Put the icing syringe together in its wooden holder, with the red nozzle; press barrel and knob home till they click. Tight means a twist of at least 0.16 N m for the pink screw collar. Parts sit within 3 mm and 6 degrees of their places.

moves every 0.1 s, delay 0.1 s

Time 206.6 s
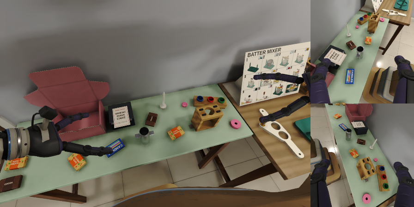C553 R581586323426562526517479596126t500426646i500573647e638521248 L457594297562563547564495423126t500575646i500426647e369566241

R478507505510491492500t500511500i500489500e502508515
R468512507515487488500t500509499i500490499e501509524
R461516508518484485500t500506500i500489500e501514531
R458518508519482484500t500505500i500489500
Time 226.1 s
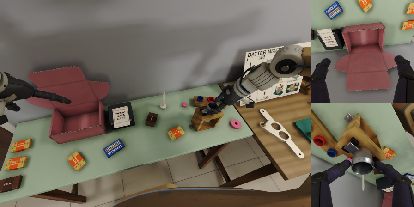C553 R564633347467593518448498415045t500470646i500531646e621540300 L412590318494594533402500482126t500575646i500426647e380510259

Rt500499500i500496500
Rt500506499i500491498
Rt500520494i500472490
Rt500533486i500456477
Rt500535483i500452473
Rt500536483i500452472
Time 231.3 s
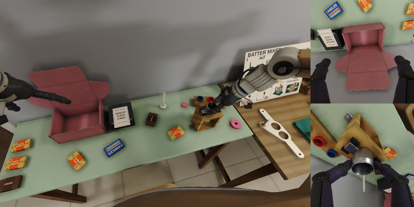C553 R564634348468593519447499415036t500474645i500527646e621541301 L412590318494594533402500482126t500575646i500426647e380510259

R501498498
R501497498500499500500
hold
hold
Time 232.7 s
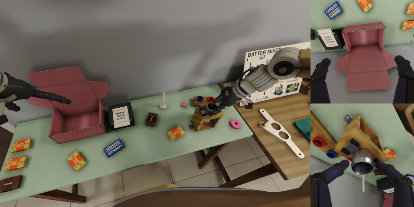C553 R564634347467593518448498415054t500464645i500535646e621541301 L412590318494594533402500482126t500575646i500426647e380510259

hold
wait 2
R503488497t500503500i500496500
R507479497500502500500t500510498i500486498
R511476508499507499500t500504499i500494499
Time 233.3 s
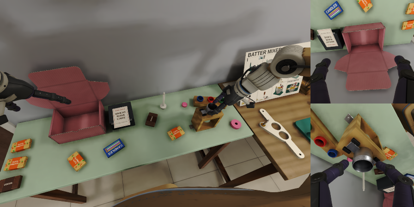C553 R565631347468593519447499415052t500466646i500534646e622540300 L412590318494594533402500482126t500575646i500426647e380510258

R513478522498513498500t500499500i500501501
R514482533497516498500
R514490536497516498500
R513499537498516497500e477496522
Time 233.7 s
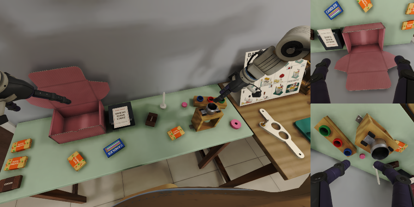C553 R572624358473594521432497427048t500467646i500532647e621537301 L412590318494594533402500482126t500575646i500426647e380510259

R513508535499517497500i500501500e476500523
R511518529500517498500
R508527521500516498500
R504527511500513498500
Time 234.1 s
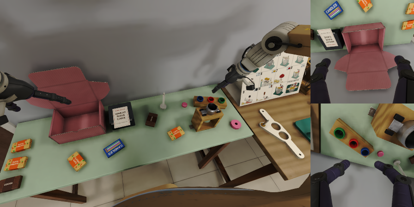C553 R577630372481595524416497446049t500467646i500533647e612538309 L412590318494594533402500482126t500575646i500426647e380510258

R501522503501510498500
R500512500
hold
R499499498
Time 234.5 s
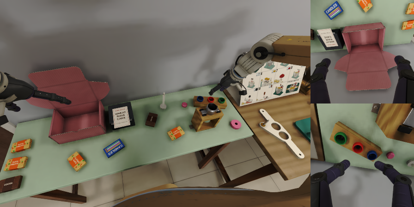C553 R578638375486596526410499456049t500467646i500533647e607543312 L412590317494594533402500482126t500575646i500426647e380510258

R499499498500500500500
hold
hold
B501500500
B506498500
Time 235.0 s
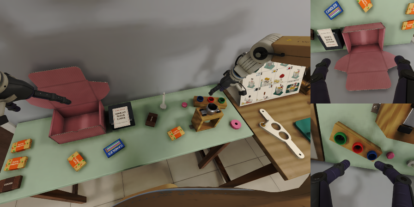C553 R578638375486596526410499456049t500467646i500533647e607543312 L412590318494594533402500482126t500575646i500426647e380510258

B514495501
B521493501
L500500502500499500500 B522493501
B515495501
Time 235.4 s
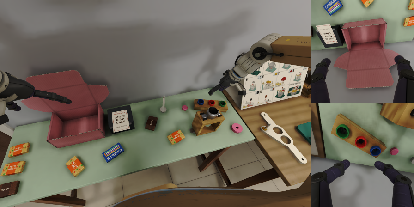C553 R578638376486596526410499456049t500467646i500533647e606544312 L412590318494594533402500482126t500575646i500426647e380511258

hold
hold
hold
hold
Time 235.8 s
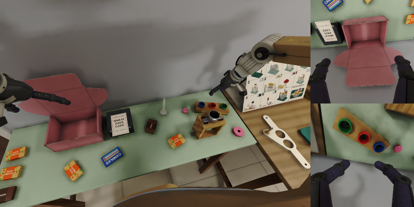C553 R578638374486595526410499456049t500467646i500533647e608543312 L412590317494594534402500481126t500575646i500426647e379510258

hold
hold
hold
hold
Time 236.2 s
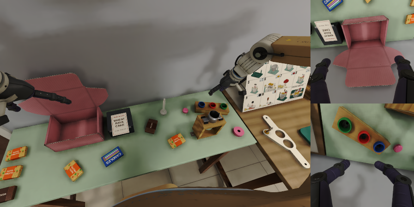C553 R578638375486596526410499456049t500467646i500533647e607543312 L412590318494594533402500481126t500575646i500426647e380511258

hold
hold
R500504495500503500500
R502509490500506499500
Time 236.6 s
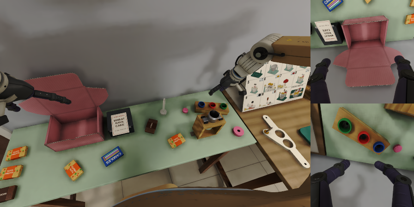C553 R578638375486596526410499457049t500467646i500533647e607543312 L412590318494594533402500481126t500575646i500426647e380510259

R504514485500509499500
R504518483500510499500
R504517486501509500500
R502514491501507500500
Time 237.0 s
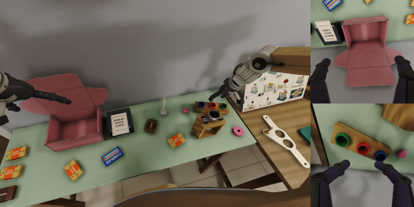C553 R580646369491596527405500469049t500467646i500533647e609547310 L412590318494594533402500481126t500575646i500426647e380510259

R501507495500504500500
hold
R499498498
hold
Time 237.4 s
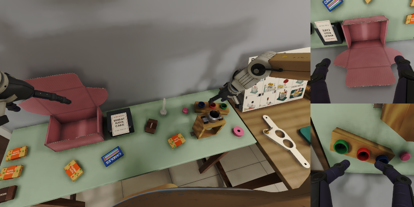C553 R580649368492596528403500474049t500467646i500533647e610549309 L412590318494594533402500481126t500575646i500426647e380510259

R499499498
R498505500
R497512502
R497515503
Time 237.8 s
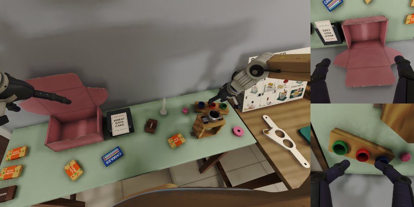C553 R580651368492596528403500474049t500467646i500533647e609550310 L412590318494594533402500481126t500575646i500426647e380510259

R497515503t500505500i500495500
R498515503
R498512503t500505500i500495500
R498506501t500505500i500495500
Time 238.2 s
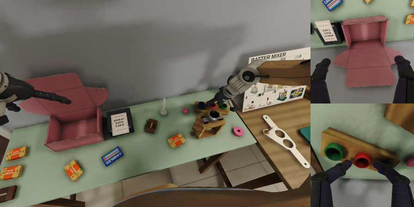C553 R579659370492596528404500474042t500471646i500529647e604555312 L412590318494594533402500481126t500575646i500426647e380510259

Rt500505500i500495500
R500499498t500504500i500495500
Rt500499500i500494500
Rt500505498i500491497
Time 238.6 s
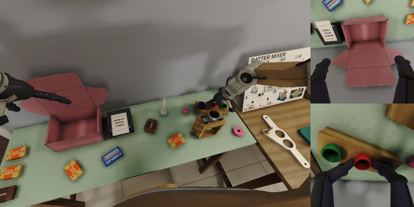C553 R579660370492596528403500474034t500475646i500525647e603556312 L412590318494594533402500481126t500575646i500426647e380510259

Rt500512496i500483494
Rt500518494i500477491
hold
R499496498t500517494i500477491
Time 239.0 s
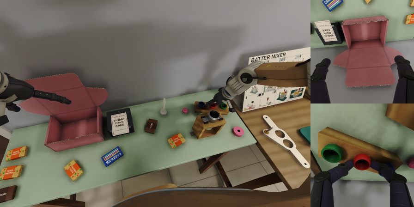C553 R579660370492596528403500474030t500476645i500523646e603556312 L412590318494594533402500481126t500575646i500426647e380510259

R499489498
R500482499
R500478499
R499475498
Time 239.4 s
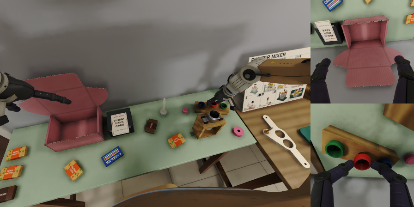C553 R579655370492596528403500474030t500476645i500523646e605554312 L412590318494594533402500481126t500575646i500426647e380510259

R496467498500502500500
R493461497500503500500e504478502
R489458491499504499500
R486455484499504499500
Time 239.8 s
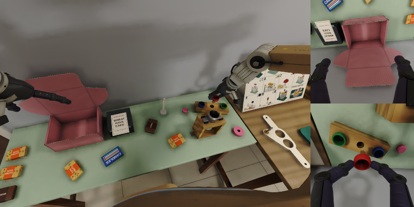C553 R577640369493596529403500477030t500476645i500523646e609546311 L412590318494594533402500481126t500575646i500426647e380510259

R485458476500504500500
R484461469500505500500
R484467464499505500500
R484472460499505500500
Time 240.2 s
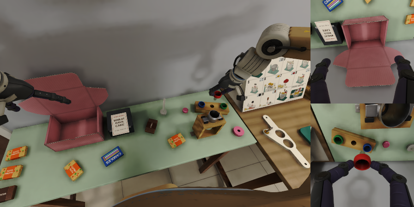C553 R570623358495595530401500484030t500476645i500523646e613538308 L412590318494594533402500481126t500575646i500426647e380510259

R485479457499505500500
R486486457499504500500e498488501
R489497465499503500500e493489505
R492506475498503500500e493497506
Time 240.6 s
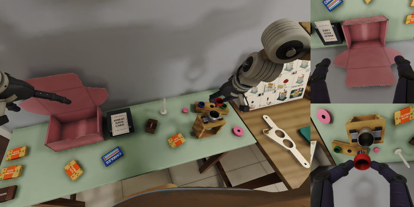C553 R565616341497595530401500490030t500476645i500523646e615534306 L412590318494594533402500481126t500575646i500426647e380511259

R496506486e494502505
Re497499502
hold
hold
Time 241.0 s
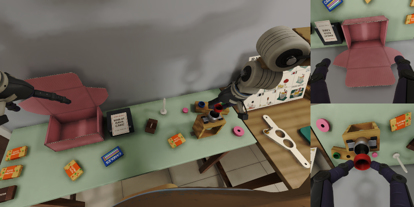C553 R563618337498596529400500492030t500476645i500523646e613532308 L412590318494594533402500481126t500575646i500426647e380510259

R501508500
R502517502
R502520501
R501519499
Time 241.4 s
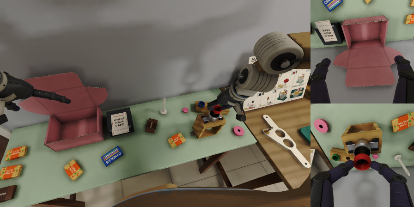C553 R564623337498596528400500492030t500476645i500523646e613534308 L412590318494594533402500481126t500575646i500426647e380510259

R500516498
R499510498
R499505498
R500500499
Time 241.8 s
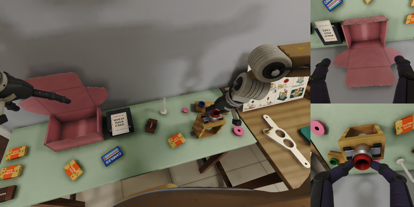C553 R564629337498596529400500492030t500476645i500523646e613538308 L412590318494594533402500481126t500575646i500426647e380510259

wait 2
Rt500513496i500483494
Rt500504499i500494499
Rt500499500i500501500
Rt500497500i500503500
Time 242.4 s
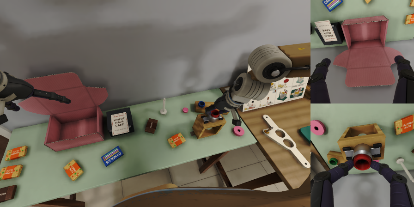C553 R564629337497596529400500492032t500475646i500523646e613538308 L412590318494594533402500481126t500575646i500426647e380510259

Rt500496500i500505500
Rt500493500i500508500
Rt500495500
Ri500504500
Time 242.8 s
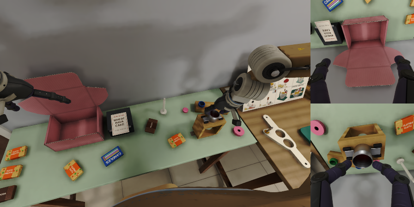C553 R564629337498596529400500492044t500469646i500530646e613538308 L412590318494594533402500481126t500575646i500426647e380510259

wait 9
R500499498
hold
R500499499
hold
R500497498t500504500i500496500
R499488496
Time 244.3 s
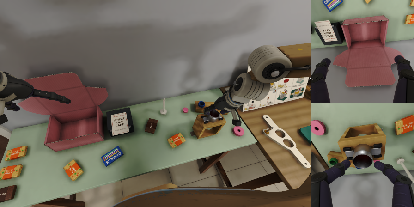C553 R564630337498596529400500492047t500468646i500532646e613538308 L412590318494594533402500481126t500575646i500426647e380510259

R496480495500499500500t500504500i500496500
R481482503500496500500t500504500i500496500
R465489513500493500500t500504500i500496500
R457497519500492500500t500504500i500496500
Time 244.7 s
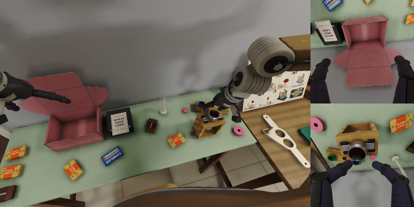C553 R558623339496596529401500488037t500473646i500527646e611536310 L412589318493594534402500481126t500575646i500426647e379510259

R455501521500492500500i500495499
R456504521500491500500t500512497i500482495e459500520
R458504521500491500500t500504499i500495499
R458506521501492500500t500510497i500487496
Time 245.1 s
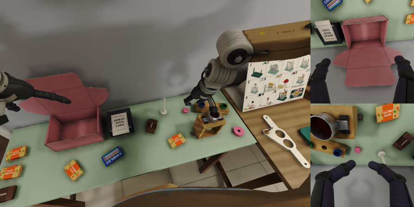C553 R539626348493596527403500475018t500482644i500516644e594536319 L412590318494594533402500481126t500575646i500426647e380511259

R459508521501492500500t500494502i500509503
R459510521501491501500
R462512520501492501500i500510503
R470512516502493501500
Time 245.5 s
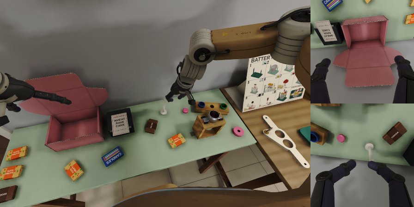C553 R521630357490596526407500463026t500478646i500521646e577539324 L412591318494594533402500481126t500575646i500426647e380511259

R480512510502495501500
R491507505
R499501501501499500500
hold
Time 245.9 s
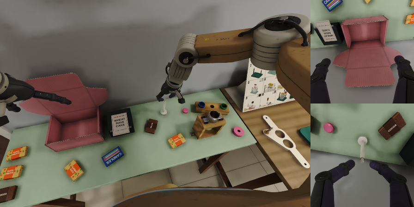C553 R513635362488596526409500458029t500477646i500523646e567543324 L412591317494594533402500481126t500575646i500426647e380511259

hold
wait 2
R502499499
hold
hold
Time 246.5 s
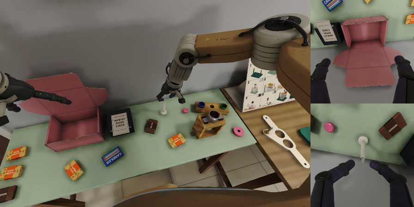C553 R514635362488596527409500458029t500477646i500523646e567543324 L412591317494594533402500481126t500575646i500426647e380511259

hold
R499505501
R497512503
R497515504
R498515504t500505500i500496500
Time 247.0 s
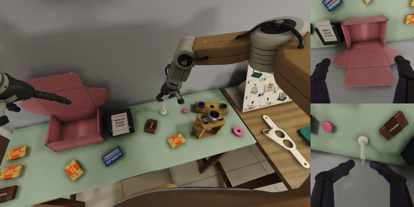C553 R513638363488596526409500458029t500477646i500523646e565545324 L412591317494594533402500481126t500575646i500426647e380511259

R498515503
R500513503t500505500i500496500
R500507501t500505500i500496500
Rt500505500i500496500
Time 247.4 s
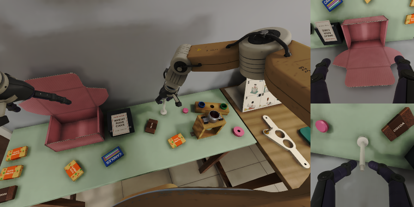C553 R512645365488596526409500458021t500482646i500519646e562550323 L412591317494594533402500481126t500575646i500426647e380511259

Rt500505500i500496500
Rt500505500i500496500
Rt500505500i500496500
Rt500505500i500495500
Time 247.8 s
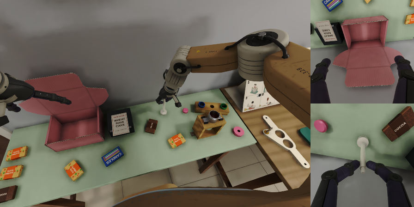C553 R512645365488596526409500458011t500488646i500515646e562550323 L412591317494594533402500481126t500575646i500426647e380511259

Rt500504498i500494498
Rt500510494i500483492
R501497498t500517491i500474486
R501486498t500518490i500473485
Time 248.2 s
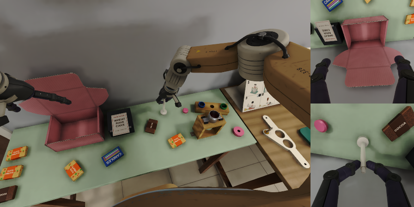C553 R512645365488596527409500458007t500490646i500514647e562550323 L412591317494594533402500481126t500575646i500426647e380511259

R503473498t500518491
R510461495500498500500i500474486e514472504
R517453490500497500500
R526453485499496500500
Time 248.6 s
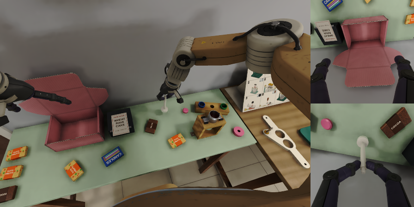C553 R513635364487595527410500457006t500491645i500513646e566543324 L413591317494594533402500481126t500575646i500426647e380511258

R532457483499496500500
R536461481499497500500
R538464479499497499500
R541467478499496499500
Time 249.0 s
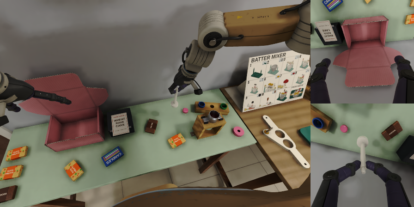C553 R526617358485595527412500452006t500491645i500513646e583531322 L412590317494594533402500481126t500575646i500426647e380511258

R541471478499496500500
R543473476499496500500
R544475476499497499500
R545480476499497499500e539489469
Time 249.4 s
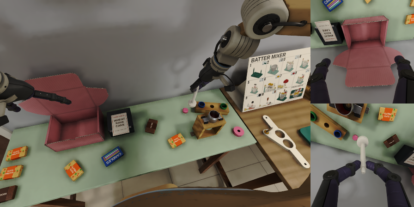C553 R544603348484595526415500447006t500491645i500513646e604525313 L412590318494594533402500481126t500575646i500426647e380511259

R545486475499496499500e540494465
R535499479e529504473
R524509486499498499500e519510483
R511507493
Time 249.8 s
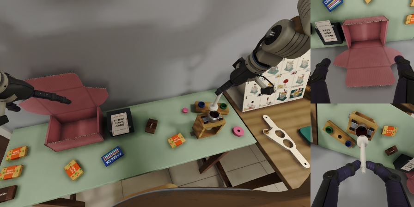C553 R562598339483595525418501443006t500491645i500513646e621523299 L412590318494594533402500481126t500575646i500426647e379511259

R503502497
R499499498499500500500
R499498498
hold
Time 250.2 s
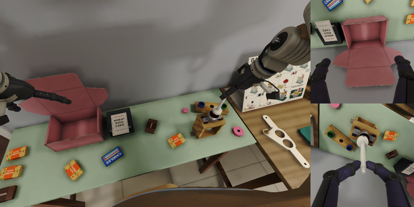C553 R565601338483596524418500442006t500491645i500513646e623526297 L412590318494594533402500481126t500575646i500426647e380511259

hold
hold
R499498499
R498498499
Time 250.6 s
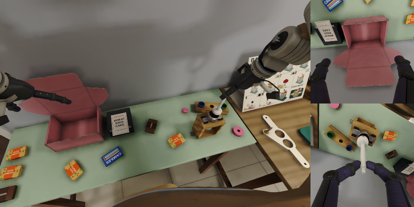C553 R565601338483596524418500442006t500491645i500513646e623526297 L412590318494594533402500481126t500575646i500426647e380511259

hold
hold
hold
R499506499499500500500
R499513500497500500500
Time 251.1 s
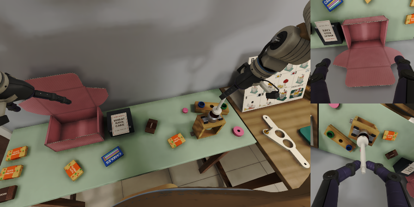C553 R564601338483596524418500442006t500491645i500513646e623525297 L412590318494594533402500481126t500575646i500426647e380511259

R499515500
R499516499
R500524498
R500532498
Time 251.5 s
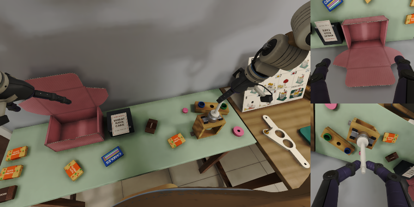C553 R564608338483596521418498442006t500491645i500513646e622528299 L412590318494594533402500481126t500575646i500426647e380511259

R500534498
R500532498
R500524499
R500515499
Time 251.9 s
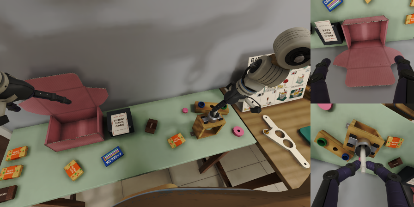C553 R564622338483596521418498442006t500491645i500513646e620534301 L412590318494594533402500481126t500575646i500426647e380511259

R500506498
Rt500515493i500477489
Rt500509496i500485494
Rt500507497i500488495
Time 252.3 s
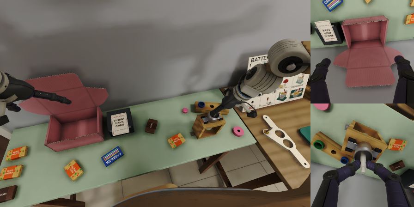C553 R564627338483596521418498442006t500490645i500513646e620536301 L412590318494594533402500481126t500575646i500426647e380511259

Rt500506498i500491497
Rt500502499i500497499
Rt500499500i500501500
Rt500497500i500503500
Rt500496500i500504500
Rt500489500i500509500
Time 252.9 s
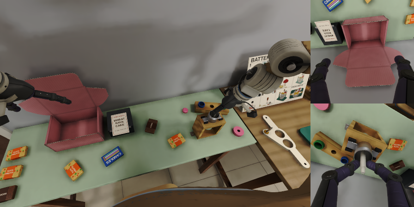C553 R564627338483596521418498442012t500487646i500515646e620536301 L412590318494594533402500481126t500575646i500426647e380511259

Rt500491500i500506500
hold
hold
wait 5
R501486496
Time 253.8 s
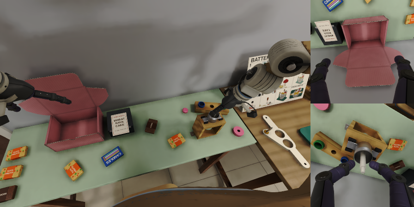C553 R564627338483596521418498442028t500478646i500522646e620536301 L412590318494594533402500481126t500575646i500426647e380511259

R506475493500499500500t500494500i500506500e506487492
R518475491499495498500t500482500i500518500e511489486
R530484492498491495500t500482500i500518500
R538504495497487494500
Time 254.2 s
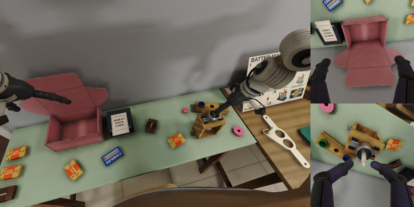C553 R568619336483597520420499440040t500471646i500528646e624533297 L412590318494594533402500481126t500575646i500426647e380510259

R541523498496486493500
R542532499496485493500
R538534500497485493500
R536537499497486493500
